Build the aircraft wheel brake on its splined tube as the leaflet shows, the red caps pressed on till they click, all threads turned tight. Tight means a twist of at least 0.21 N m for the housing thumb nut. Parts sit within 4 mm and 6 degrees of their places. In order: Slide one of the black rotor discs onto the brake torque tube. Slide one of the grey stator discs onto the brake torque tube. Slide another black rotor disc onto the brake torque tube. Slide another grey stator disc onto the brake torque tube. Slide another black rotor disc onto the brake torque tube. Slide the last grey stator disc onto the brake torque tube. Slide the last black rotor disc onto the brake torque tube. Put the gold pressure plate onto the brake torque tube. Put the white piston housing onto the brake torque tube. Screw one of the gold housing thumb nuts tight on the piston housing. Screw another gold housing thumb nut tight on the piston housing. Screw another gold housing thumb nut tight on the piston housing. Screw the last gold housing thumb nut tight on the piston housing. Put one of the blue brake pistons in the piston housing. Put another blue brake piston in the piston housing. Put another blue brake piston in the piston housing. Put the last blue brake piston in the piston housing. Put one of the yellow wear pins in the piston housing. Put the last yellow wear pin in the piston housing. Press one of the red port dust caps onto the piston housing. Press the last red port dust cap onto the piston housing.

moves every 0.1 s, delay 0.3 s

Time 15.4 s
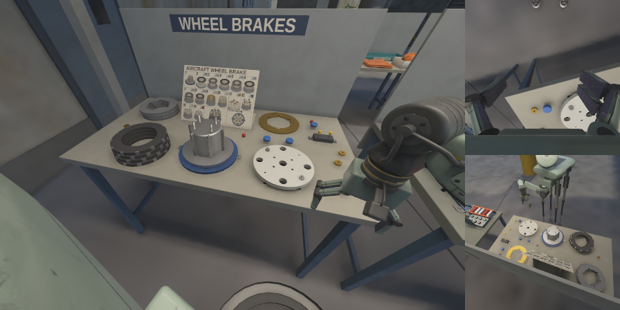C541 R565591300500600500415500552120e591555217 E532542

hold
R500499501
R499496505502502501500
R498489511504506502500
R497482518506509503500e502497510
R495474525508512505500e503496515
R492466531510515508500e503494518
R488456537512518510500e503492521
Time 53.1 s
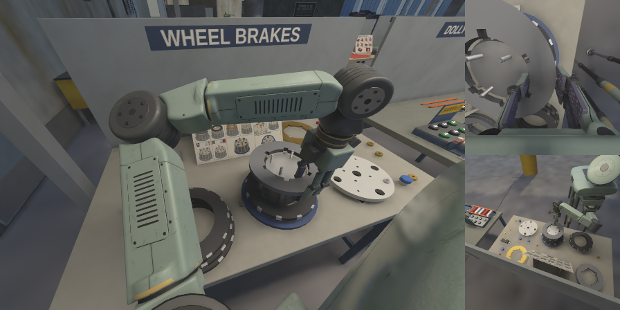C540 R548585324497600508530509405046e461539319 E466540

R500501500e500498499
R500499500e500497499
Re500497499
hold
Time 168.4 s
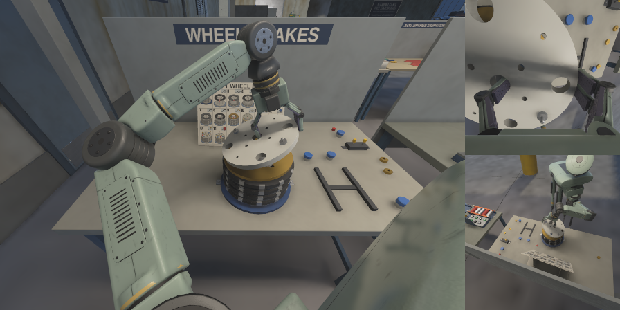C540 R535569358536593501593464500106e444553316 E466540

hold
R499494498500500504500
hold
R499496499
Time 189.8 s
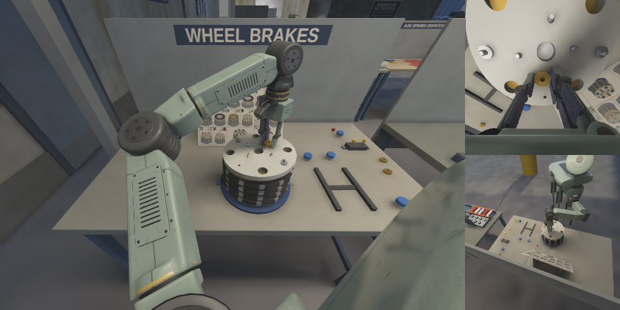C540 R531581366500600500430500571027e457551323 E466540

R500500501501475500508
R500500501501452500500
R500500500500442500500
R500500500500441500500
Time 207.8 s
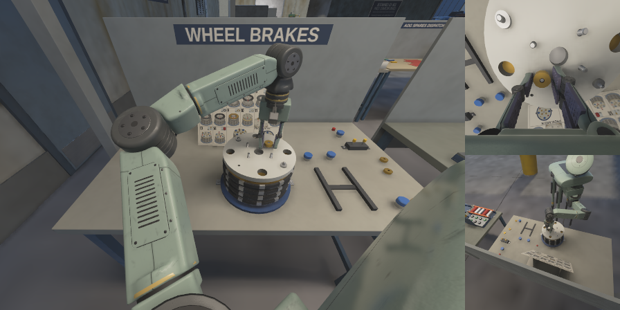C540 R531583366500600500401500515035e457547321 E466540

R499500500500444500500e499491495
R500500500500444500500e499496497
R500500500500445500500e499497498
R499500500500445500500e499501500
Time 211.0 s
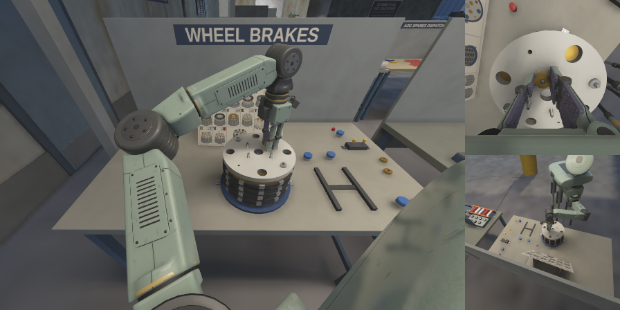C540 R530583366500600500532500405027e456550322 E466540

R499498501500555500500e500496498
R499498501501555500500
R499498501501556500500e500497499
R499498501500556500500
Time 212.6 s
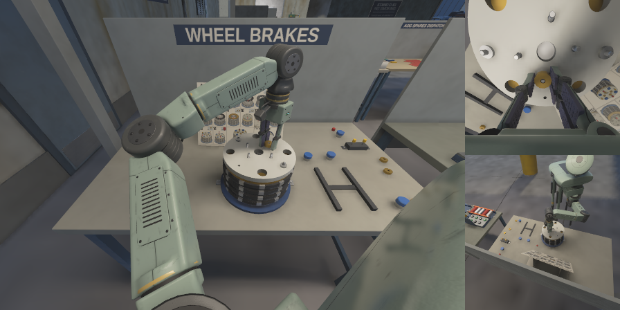C540 R531583366500600499430500572027e458553324 E466540

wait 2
R500498501501477500510e497481492
R500497502501454500508
R499497501500445500500
R499500501500445499500
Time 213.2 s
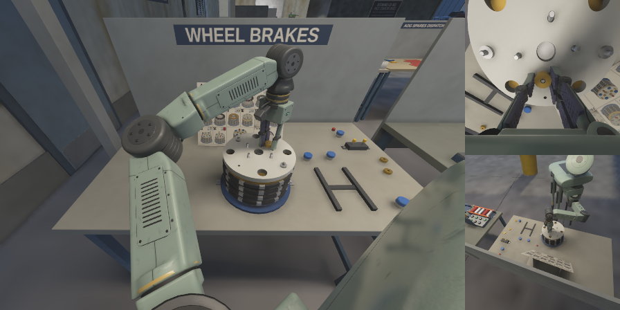C540 R531583365500600499428500569027e458553324 E466540

R499500501500445499500
R500499500500446500500
R500499500500447500500
R499500500500446500500e500491495
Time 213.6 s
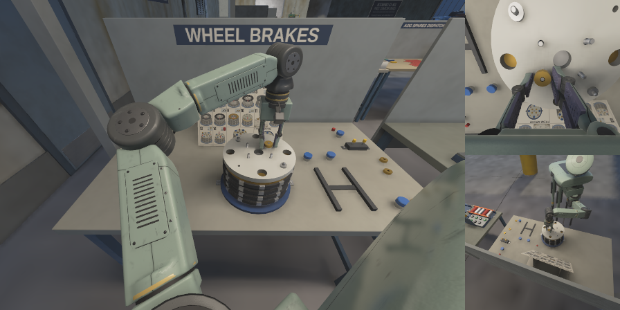C540 R530582366500600500400500495035e456545320 E466540

R499500500500446500500e500498498
R500500500500452500482e500506503
R500500500500491500500
R500500500500530500500
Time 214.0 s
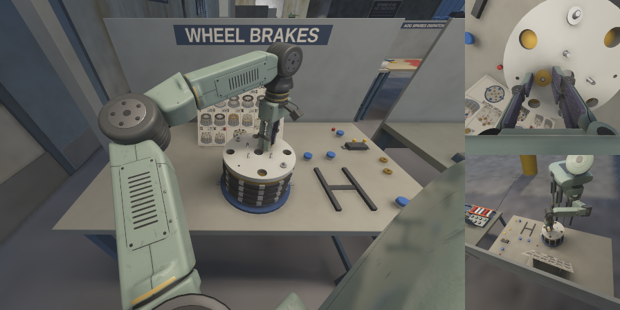C540 R530582366500600500435500424035e457540318 E466540

R501499500500550500500
R501499501500554500500
R501499500500553500500
R501499500500554500500
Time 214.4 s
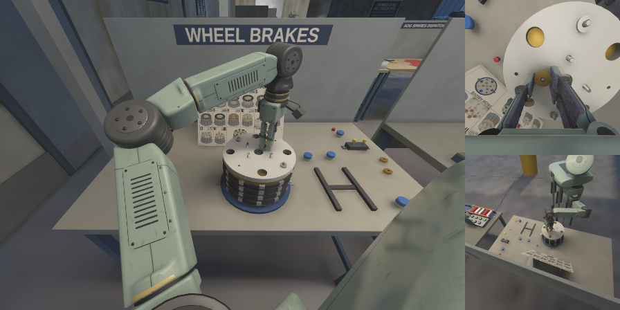C540 R530582366500600500432500427027e456543319 E466540

R500498500500553500500e501505502
R500498500500554500500e500498499
R500498500500553500500
R500498500500550500500
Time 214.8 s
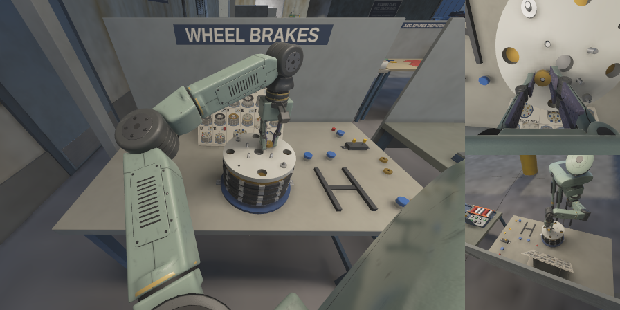C540 R531582366500600500400500498027e457549322 E466540

R500498500500531500500
R499498500500511500500
hold
hold
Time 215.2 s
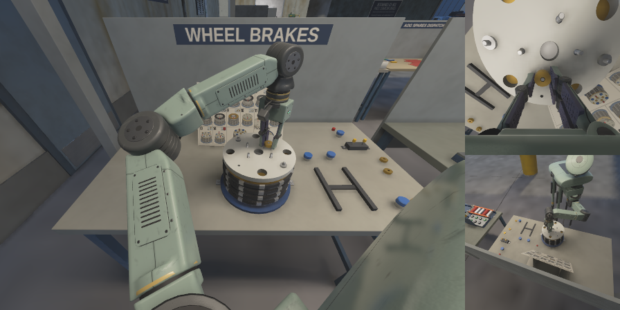C540 R531582366500600500425500566027e457551323 E466540

R499498500500503500500
R499498500500506500500
hold
hold
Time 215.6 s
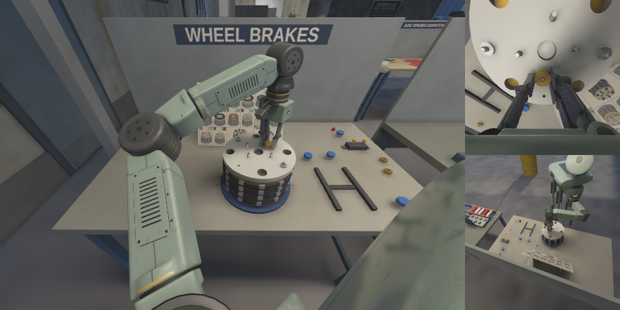C540 R531582366500600500428500570027e457552323 E466540

R499498500500502500500
R499498500500505500500
R499498500500506500500
R499498500500506500500
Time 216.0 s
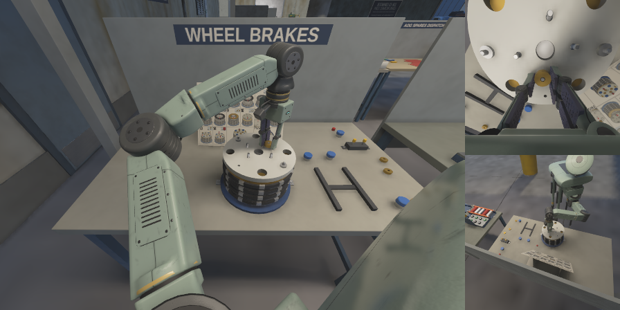C540 R531582366500600500432500574027e457552323 E466540

hold
R499498500500501500500
hold
hold
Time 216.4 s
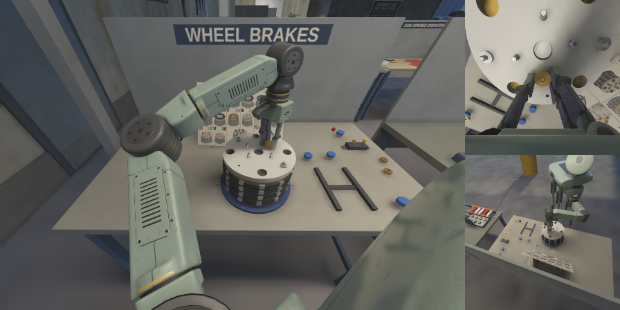C540 R531582366500600500439500579027e457552323 E466540

R499498501500476500510
R499498501500453500508
R499498500500445500500
R500499500500444500500
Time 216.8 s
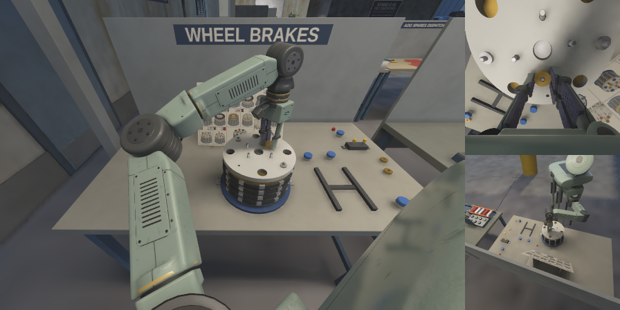C540 R531582366500600500436500577027e457552323 E466540

R500500500500444500500
R499500500500449500500
R499500500500468500500
R500500500500488500500
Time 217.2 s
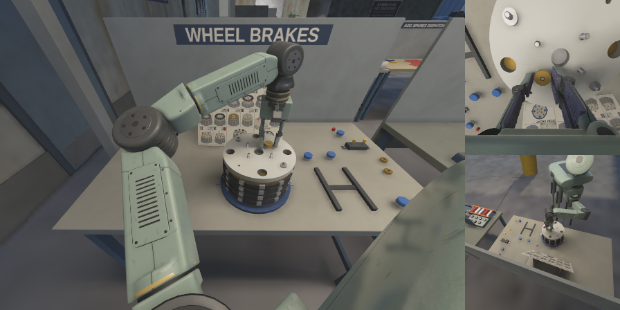C540 R531581366500600500400500506035e457547321 E466540

hold
hold
R500500500
hold
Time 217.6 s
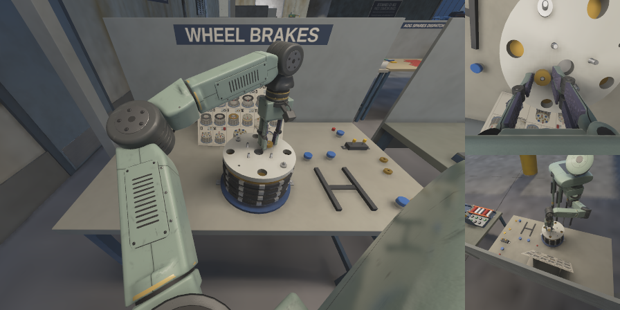C540 R530581366500600500406500467035e457544320 E466540

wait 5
R500500499500516500482
R500500499500531500500
R500501500500536500500
R500501500500536500500
R500500500500536500500
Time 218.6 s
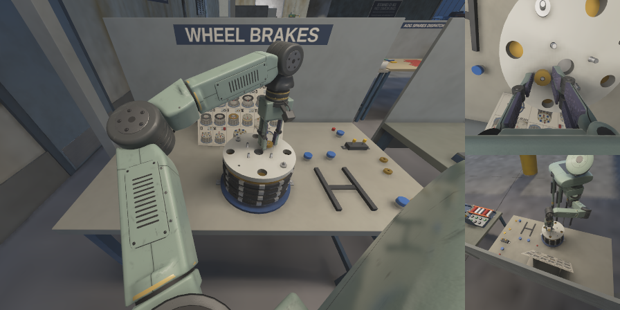C540 R530581366500600500403500476034e457545320 E466540

R500500500500536500500
R500500500500536500500
R500500500500534500500
R499500500500521500500
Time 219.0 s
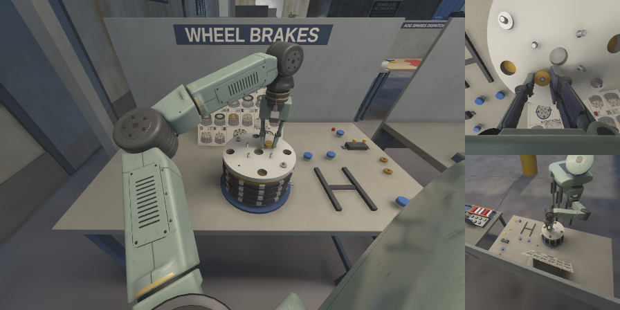C540 R531582366500600500405500530027e457549322 E466540

R499500500500508500500
hold
hold
R499500500500502500500
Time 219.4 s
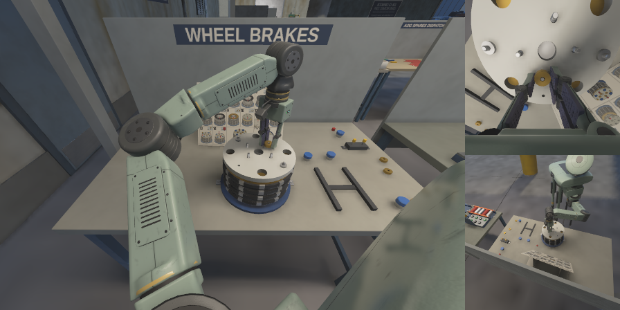C540 R531582366500600500427500569027e457552323 E466540

R499500500500505500500
R499500500500504500500
hold
hold
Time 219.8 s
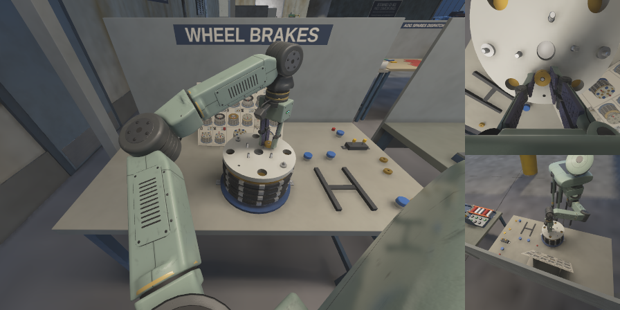C540 R531582366500600500430500571027e457552323 E466540

R499500500500502500500
R499500500500505500500
R499500500500506500500
R499500500500506500500
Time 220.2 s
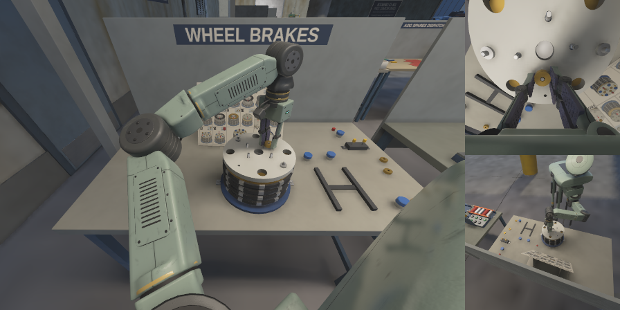C540 R531582366500600500433500574027e457552323 E466540

hold
hold
R499500500500477500510
R499500500500454500508
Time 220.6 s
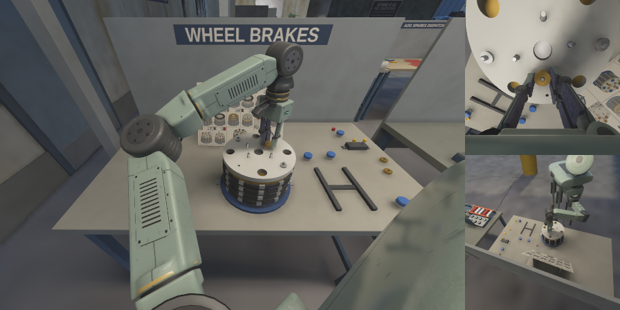C540 R531582366500600500439500580027e457553323 E466540

R499500500500444500500
R500500500500443500500
R500500501500444500500
R499500501500449500500
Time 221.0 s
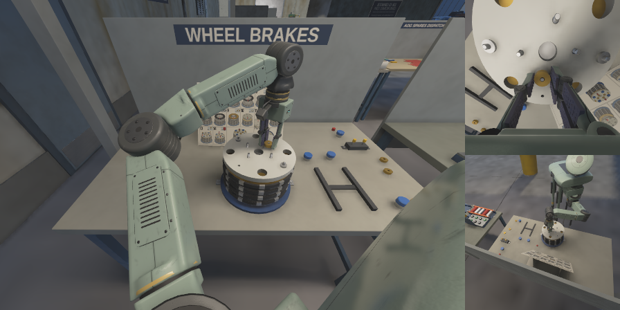C540 R530582366500600501418500557032e457551323 E466540

R499500500500469499500
R500500500500489499500
hold
hold
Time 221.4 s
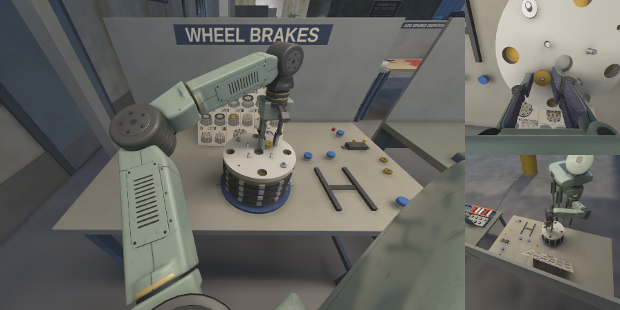C540 R530582366499600500402499478035e457545320 E466540

hold
R500500500500515500482e500500500
R500500500500530500500
R501500499500537500500
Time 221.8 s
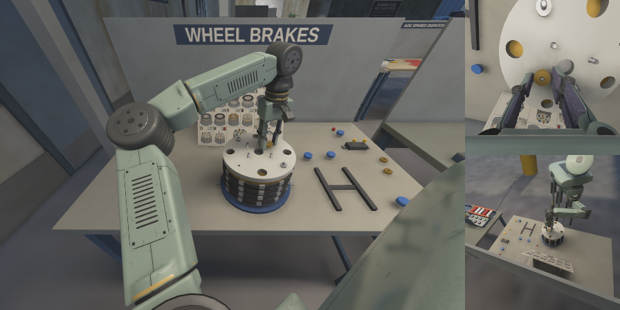C540 R530582366500600500405500468035e456545320 E466540

R500500499500537501500
R500500499500536501500
R500500499500536500500
R499500499500537500500
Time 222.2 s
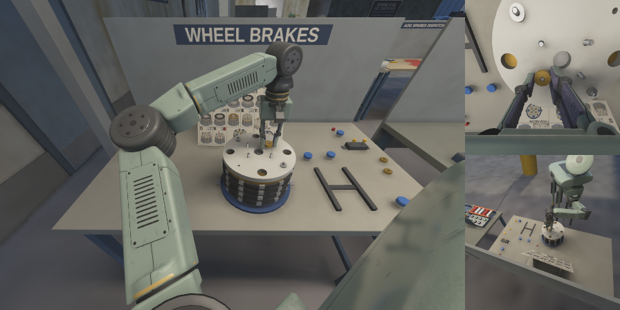C540 R531582366500600500401500511028e456547321 E466540

R499500499500534501500
R499500499500521500500
hold
hold
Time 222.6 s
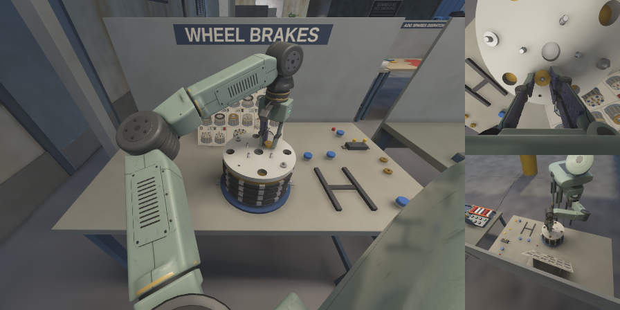C540 R531582366500600501421500561027e457550322 E466540

hold
R499500500499503501500
R499500500499506501500
hold
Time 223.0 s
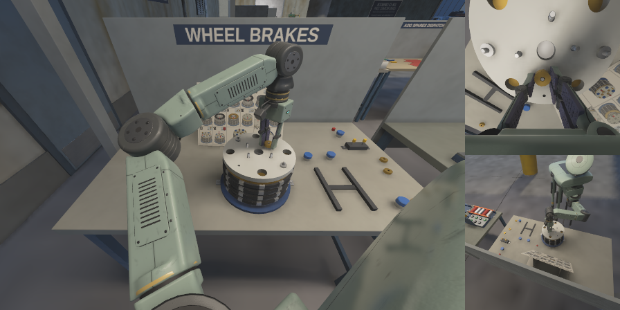C540 R531582366501600501429500571027e457552323 E466540

R499500499500501500500
hold
hold
R499500500500502500500
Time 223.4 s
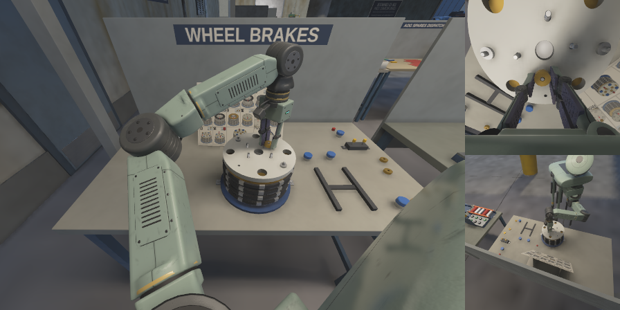C540 R531582366500600500433500575027e457552323 E466540

R499500500500505501500
R499500500500506501500
R499500500500505500500
R499500500500503500500
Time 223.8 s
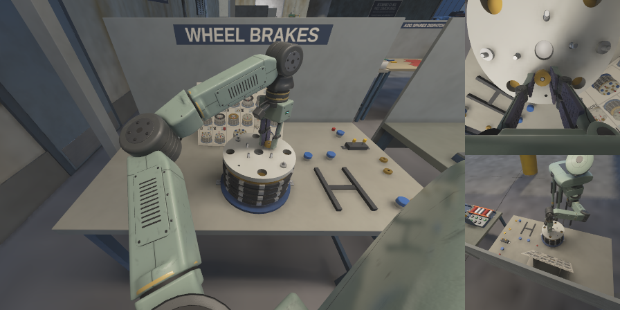C540 R531582366500600500436500577027e457552323 E466540

hold
hold
R499500500500477500510
R499500500500453500508
